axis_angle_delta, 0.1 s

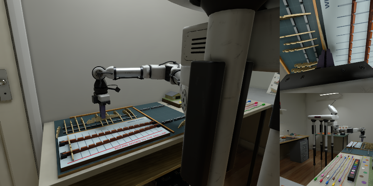R 722 140 89, 1 -1 -100, -100 -6 -1, 3. Base. Camera -5 346 388, 84 -49 -24, -51 -86 0

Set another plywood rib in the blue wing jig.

position: -3.4 3.9 0.0; rotation: 0.02 0.01 1.00 23.0; gripper: 0.0
